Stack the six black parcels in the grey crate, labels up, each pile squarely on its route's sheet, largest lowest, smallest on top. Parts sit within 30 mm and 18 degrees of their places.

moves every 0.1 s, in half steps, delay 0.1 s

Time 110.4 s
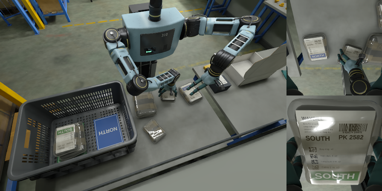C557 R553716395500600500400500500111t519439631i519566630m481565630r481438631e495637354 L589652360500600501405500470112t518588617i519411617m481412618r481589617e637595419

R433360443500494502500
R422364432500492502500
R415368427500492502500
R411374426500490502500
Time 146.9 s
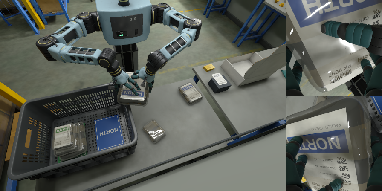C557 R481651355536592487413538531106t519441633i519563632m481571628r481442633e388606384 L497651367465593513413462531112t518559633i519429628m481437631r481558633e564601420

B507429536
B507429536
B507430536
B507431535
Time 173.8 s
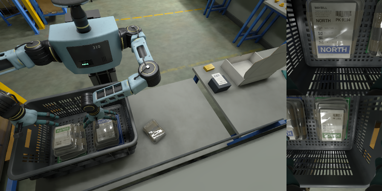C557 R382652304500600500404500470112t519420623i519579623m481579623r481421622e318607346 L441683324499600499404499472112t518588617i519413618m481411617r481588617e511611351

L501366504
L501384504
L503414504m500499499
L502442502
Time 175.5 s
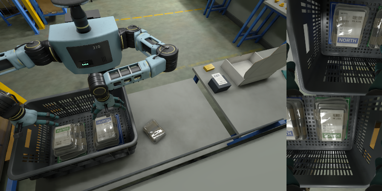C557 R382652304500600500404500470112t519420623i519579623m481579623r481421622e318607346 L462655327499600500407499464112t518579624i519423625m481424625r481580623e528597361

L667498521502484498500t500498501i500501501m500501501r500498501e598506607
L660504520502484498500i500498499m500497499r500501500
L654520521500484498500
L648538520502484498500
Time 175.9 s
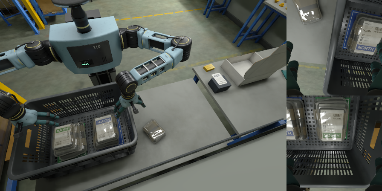C557 R382652304500600500404500470112t519420623i519579623m481579623r481421622e318607346 L489655329499600500410499456112t518575626i519426626m481427627r481575626e546598378

L634566518502484498500
L617588516502484498500
L590612512500484498500
L566630509500484498500
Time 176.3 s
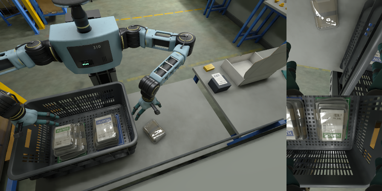C557 R382652304500600500404500470112t519420623i519579623m481579623r481421622e318607346 L511665332499600500415500448112t518576625i519425625m481425626r481576625e554604393

L539646507500482498500e503540504
L521658505500482498500
L506666503498484498500
L501668504498486498500
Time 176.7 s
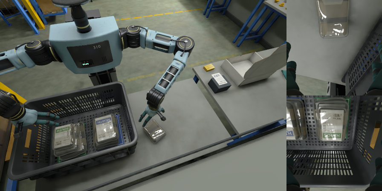C557 R382652304500600500404500470112t519420623i519579623m481579623r481421622e318607346 L517689332500600501420500440112t518576625i519424625m481424626r481576625e555611396

L498656502498488498500
L498634502498490500500
L498600502
L498568502498496500500
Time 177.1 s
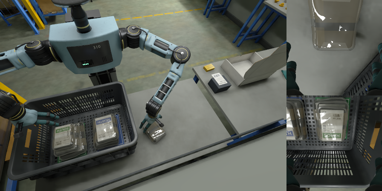C557 R382652304500600500404500470112t519420623i519579623m481579623r481421622e318607346 L518714333500600501425501434112t518576625i519424625m481424626r481576625e552620390

L500538502
hold
hold
hold
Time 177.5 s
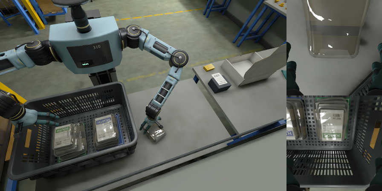C557 R382652304500600500404500470112t519420623i519579623m481579623r481421622e318607346 L518721333500600501425500433112t518576625i519424625m481424626r481576625e550624388

hold
hold
hold
L498498502
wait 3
L500510498498502500500
L502524498498504500500
L502546498
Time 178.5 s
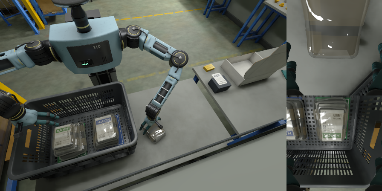C557 R382652304500600500404500470112t519420623i519579623m481579623r481421622e318607346 L517721332500600500425500434112t518576625i519424625m481424626r481576625e550624388

L502560498500504500500e481524476
L500558500
L500544500
L500524502
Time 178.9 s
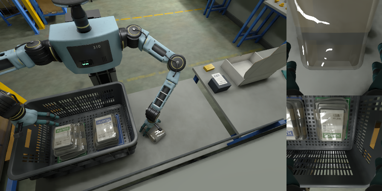C557 R382652304500600500404500470112t519420623i519579623m481579623r481421622e318607346 L518730332500600500424500435112t518576625i519424625m481424626r481576625e548628385

hold
hold
Lt500494503i500505503m500508504r500493504
Lt500488506i500511506m500514505r500487506
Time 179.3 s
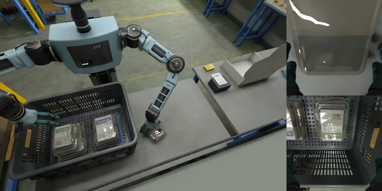C557 R382652304500600500404500470112t519420623i519579623m481579623r481421622e318607346 L518732332500600500424500435112t518576625i519425625m481425626r481576626e547629384

Lr500487505
Lt500491503i500510503m500509502r500489502
Lt500494501i500511501m500494498r500497501
Lt500493503i500510504m500512504r500490504
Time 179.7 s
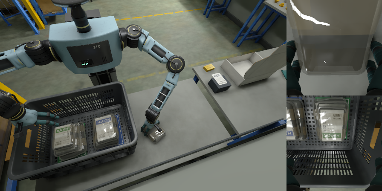C557 R382652304500600500404500470112t519420623i519579623m481579623r481421622e318607346 L518732332500600500424500435112t518565630i519434630m481434629r481565630e547629384

Lt500483505i500525507m500531506r500474506
Lt500473505i500542506m500544504r500458504
Lt500471504i500546504m500545503r500455503
Lt500471504
hold
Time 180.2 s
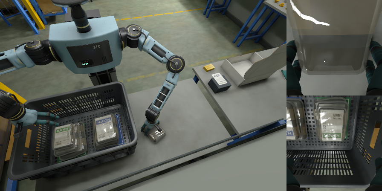C557 R382652304500600500404500470112t519420623i519579623m481579623r481421622e318607346 L518732332500600500424500435111t518562631i519435631m481436630r481563631e547629384

hold
R510496501503500492500t500504502i500497502m500499501r500501501 L500488502
R524492501505500481500t500507503i500492504m500494503r500506503 L500472502
R550486497513500460500t500503502i500498502m500499501r500501501 L500442502498500500500
R574482496518500441500t500504502i500494503m500494503r500506503 L500414502498500502500
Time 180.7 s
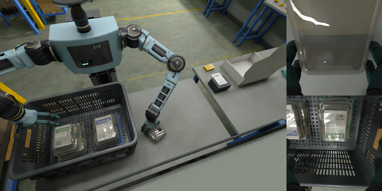C557 R384651304506600502405506470112t519425625i519575625m481577624r481423624e318607346 L518730332500600500424500435111t518562631i519435631m481436630r481563631e547629385

R600476494525500420500t500499500i500499501m500500501r500500501 L500380502493502509500
R618472494529500405500t500504502i500492504m500493504r500507504 L500356502490504518500
R630468490532502397500t500498499i500502499m500501500r500499500 L503340504484508531500
R634468489531502393500 L505336503478510542500
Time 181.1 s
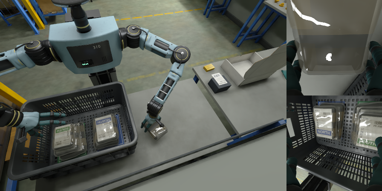C557 R399648303541590514414543473112t519426626i519572627m481574626r481426626e318608345 L517714332496600497423495436111t518562631i519435631m481436630r481563631e553621392

R636468489533502392500 L503338504473512550500
R634472487533504392500 L496344501469512555500
R625476486531504401500e542550452 L477354497468514557500
R609480487526506412500e548552451 L455364494468514559500
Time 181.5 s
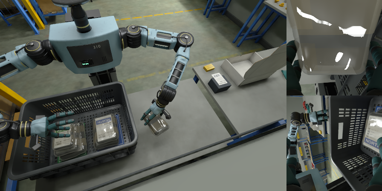C557 R425642302586541529461591488112t519424625i519575626m481575626r481425625e322613341 L517685332467593483425463445111t518562631i519435631m481436630r481563631e558614410

R583486490521506432500e545550459 L428374488468514561500
R558490496515504451500 L405384485466514561500
R532494500 L388392481466514561500
L382398480466514561500e502498488
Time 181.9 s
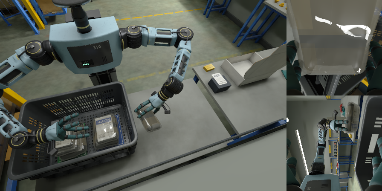C557 R438638300595504530496600499112t519424625i519575626m481576625r481424625e329621334 L504664329437573472439432460111t518562631i519435631m481436630r481563631e558612418

L378400479468514561500
R500498502500502498500 L378404479468512561500
L372414478466512561500
L372428478466512561500
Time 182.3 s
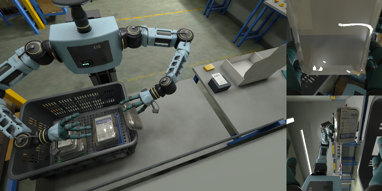C557 R440638300596500529500600500112t519424625i519575626m481576625r481424625e330622333 L484648326415542468463410478111t518562631i519435631m481436630r481563631e558612415

L378448477469512555500
L390468479474510548500
L413484484481506537500
L438494491487504526500
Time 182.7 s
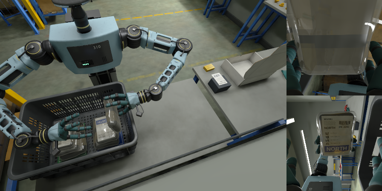C557 R440638300596500529500600500112t519424625i519575626m481576625r481424625e330622333 L464639322405510470491401495111t518562631i519435631m481436630r481563631e557620405

L465498497492500515500
hold
L494498501
hold
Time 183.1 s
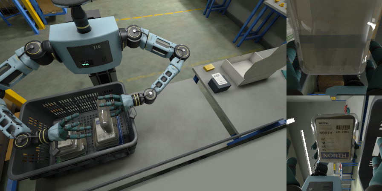C557 R440638300596500529500600500112t519424625i519575626m481576625r481424625e330622333 L458638321405500470500400500111t518562631i519435631m481436630r481563631e554626400

hold
hold
R513500506
R532500514500498500500
R562500522
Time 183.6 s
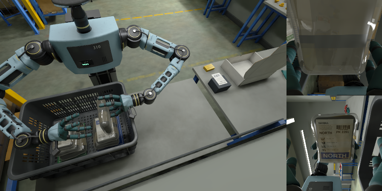C557 R440638300596500529500600500112t519424625i519575626m481576625r481424625e330622333 L458638321405500470500400500111t518562631i519435631m481436630r481563631e554627400

R585500529
R591500532500498500500
R585500530
R564498523
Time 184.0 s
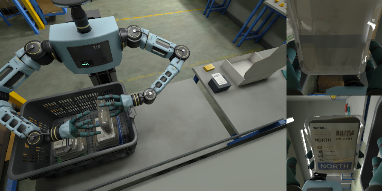C557 R450638303595500530500600500112t519424625i519575626m481576625r481424625e336625328 L458638321405500470500400500111t518562631i519435631m481436630r481563631e554627400

R543498516
R521498509
hold
hold
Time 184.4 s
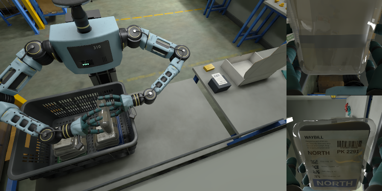C557 R461638306595500530500600500112t519424625i519575626m481576625r481424625e341627325 L458638321405500470500400500111t518562631i519435631m481436630r481563631e554627400

Rt500505504i500495504m500494504r500506504
Rt500511506i500489506m500488506r500512506
Rt500512505i500487505m500488505r500512505
Rt500513503i500486503m500488503r500512503
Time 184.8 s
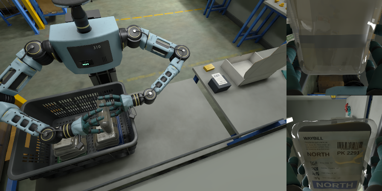C557 R461638306595500530500600500112t519429628i519571629m481571628r481429628e341627325 L458638321405500470500400500111t518562631i519435631m481436630r481563631e554627400

Rt500505501i500497501m500498501r500507501
Rt500510504i500484505m500484505r500520504
Rt500520506i500467507m500467507r500535505
Rt500528506i500454505m500454505r500545502
Rm500456505r500545502
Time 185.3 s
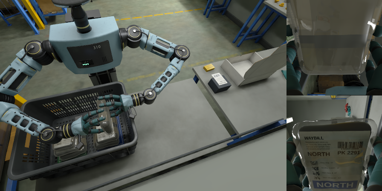C557 R461638306595500530500600500112t519436631i519565631m481565631r481437630e341627325 L458638321405500470500400500111t518562631i519435631m481436630r481563631e554627400

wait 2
L501500504t500486503i500523505m500522504r500478504
L505500505t500501500i500500499m500501500r500500501
L507498505t500502500i500498500m500498500r500502500
L511498507t500504499i500497499m500497500r500504499
L521498509t500510495i500491495m500491496r500509495
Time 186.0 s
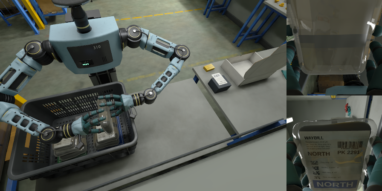C557 R461638306595500530500600500112t519437631i519565631m481565631r481437630e341627325 L459638321405500470500400500112t518565631i519432630m481433629r481565631e554627400

L532500514t500511494i500489493m500490494r500511494
L553500521501502496500t500508496i500494496m500493496r500508495
R499498504 L574502526504502487500i500498499
R497500506497500508500 L593506531510502470500
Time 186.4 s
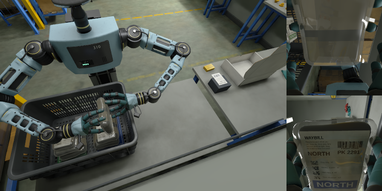C557 R461638306595500530500600500112t519437631i519565631m481565631r481437631e341627325 L465638323404501470499400499112t518576625i519424625m481424625r481575626e555625404

R491504509495500519500 L599510532515502449500
R484512516487500540500 L591516530522502426500m500501500
R477520523482500559500e483404494 L578520525529502407500
R468528529475500580500 L571524518534500394500
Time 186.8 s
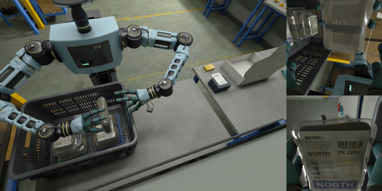C557 R460640308594514530487599496112t519437631i519565631m481565631r481438631e340623325 L480641328409531473471405491112t518576625i519424625m481424625r481576625e558616414

R464532531471500593500 L569528515535498388500
R460536532468500601500e539338492 L568530513534498384500e492450428
R462536532466502606500e570336494 L566530511534498382500
R460538532465502608500e601340498 L562524509531498391500
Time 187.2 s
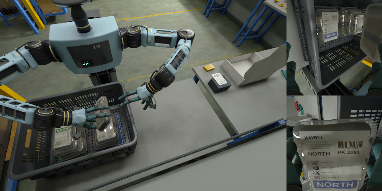C557 R454647313574562525441579482112t519437631i519565631m481565631r481438631e341602324 L492647331444581485422442476112t518576625i519424625m481425625r481576625e558609410

R460540532465502608500e630354504 L554520509527498405500
R464536531466502600500 L540514509518500429500
R470532528470502589500 L525510507513500450500
R479524525477502568500 L513506506506500471500
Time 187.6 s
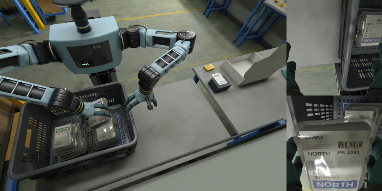C557 R448654317533594511410535473112t519437631i519565631m481565631r481438631e358577324 L501651333486599497405486471112t518576625i519424625m481425625r481576625e554602395

R484518518485500549500 L505502503504500485500
hold
hold
R497500505
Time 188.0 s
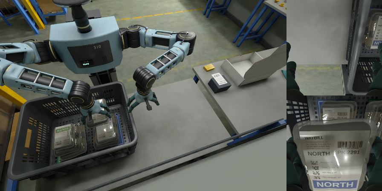C557 R444658320501600500404501472112t519437631i519565631m481565631r481438631e374569326 L503652333499600501404499471112t518576625i519424625m481425625r481576625e553600391

R497498505500500502500
hold
hold
hold
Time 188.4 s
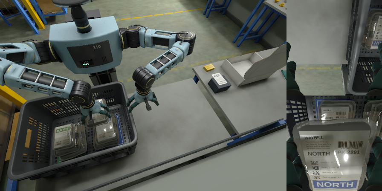C557 R444658320500600500404500472112t519437631i519565631m481565631r481438631e375569326 L503652333499600501404500471112t518576625i519424625m481425625r481576625e553600391

Rt500526505m500457505r500545502
hold
R496500503 L496500503
hold
hold
R496498501 L496498503
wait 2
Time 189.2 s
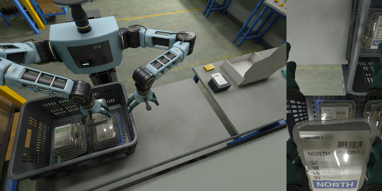C557 R444658320500600500404500472112t519437631i519565631m481565631r481438631e375569326 L503652333499600501404500471112t518576625i519424625m481425625r481576625e553600391

hold
R498510502
R498524502
R498552502
R496578501
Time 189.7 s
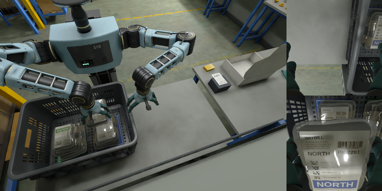C557 R444659320500600500404500472112t519437631i519565631m481565631r481438631e375570326 L503652333499600501404500471112t518576625i519424625m481425625r481576625e553600391

R496608501500500498500e539538476
R496628501e540560468
R494638503e533588459
R495640505e518616453
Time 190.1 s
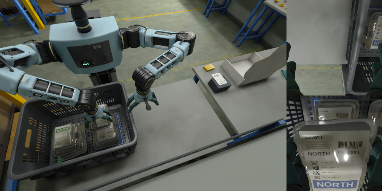C557 R443672319500600500404500472112t519437631i519565631m481565631r481438631e381576322 L503652333499600501404500471112t518576625i519424625m481425625r481576625e553600391

R496628503e504622457
R496612503e495618466
R496586503e495598478
R496562503e492580487
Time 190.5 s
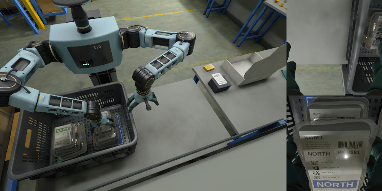C557 R443697319500600501404500471112t519437631i519565631m481565631r481438631e383594315 L503652333499600501404500471112t518576625i519424625m481425625r481576625e553600391

R496538503e491552493
R498522500
R498510502
hold
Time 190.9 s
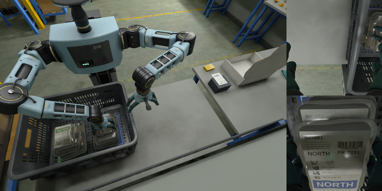C557 R443705320500600500404500472112t519437631i519565631m481565631r481438631e382604313 L503652333499600501404500471112t518576625i519424625m481425625r481576625e553600391

hold
R498502502t500519504i500466505m500468505r500535503
R498500502t500506502i500489503m500489503r500511503
R498498502t500499500i500501500m500501500r500499500
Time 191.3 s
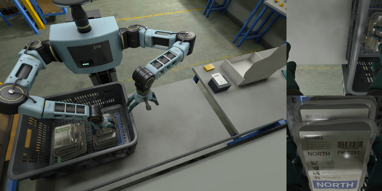C557 R443705320500600500404500472112t519437631i519565631m481565631r481438631e382604313 L503652333499600501404500471112t518576625i519424625m481425625r481576625e553600391

R498494502t500497499i500503499m500503499r500497500
R498484502t500495498i500504498m500504498r500495499
R498470502t500488494i500510494m500510494r500487494
R498444502t500490494i500508495m500508495r500489494
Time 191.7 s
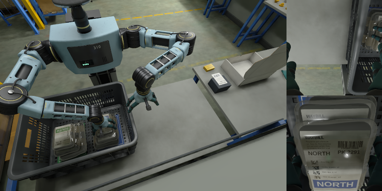C557 R443704320500600500404500472112t519433630i519569629m481569629r481434630e381604313 L503652333499600501404500471112t518576625i519424625m481425625r481576625e553600391

R498418500t500495496i500505497m500505497r500493496
R498388500t500499499m500501499r500498499
R498368500
R498352502e464426519
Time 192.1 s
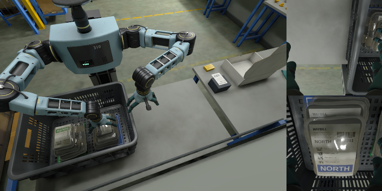C557 R443693320501600500404501472112t519424625i519576625m481576625r481424625e378598314 L503652333499600501404500471112t518576625i519424625m481425625r481576625e553600391

R498348502
R498360502
R498380502
R496412503
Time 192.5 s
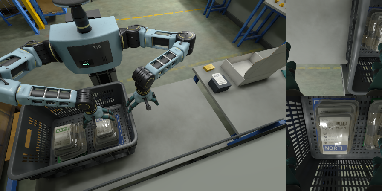C557 R443669320501600499404501472112t519424625i519576625m481576625r481424625e371586317 L503652333499600501404500471112t518576625i519424625m481425625r481576625e553600391

R498440502
R498468502
hold
hold
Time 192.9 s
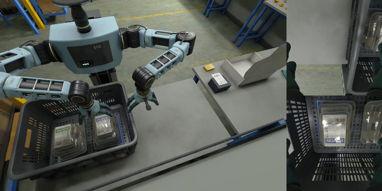C557 R443657320501600500404501472112t519424625i519576625m481576625r481424625e369582319 L503652333499600501404500471112t518576625i519424625m481425625r481576625e553600391

hold
hold
hold
hold
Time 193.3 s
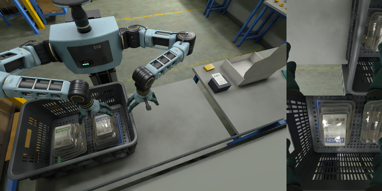C557 R443656320500600500404500472112t519424625i519576625m481576625r481424625e369582319 L503652333499600501404500471112t518576625i519424625m481425625r481576625e553600391

hold
hold
hold
hold
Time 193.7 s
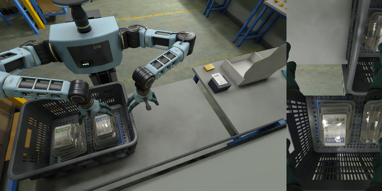C557 R443657320500600500404500472112t519424625i519576625m481576625r481424625e369582319 L503652333499600501404500471112t518576625i519424625m481425625r481576625e553600391

done
